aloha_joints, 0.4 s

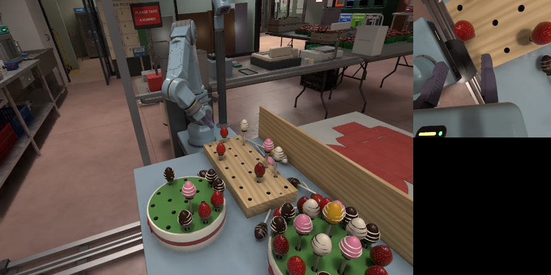R joints 64 5 38 122 11 81 40, 392 -55 152, 12 58 -81, 96 -26 -4, 50. Torso joints 350. Base. Camera 1153 -314 556, -83 26 -50, 34 94 -7
[1.121, 0.082, 0.663, 2.126, 0.200, 1.418, 0.692, 0.69, 0.350, 0.000, 0.000, 0.000]

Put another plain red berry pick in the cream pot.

[1.052, 0.015, 0.699, 2.211, 0.263, 1.213, 0.787, 0.69, 0.350, 0.000, 0.000, 0.000]
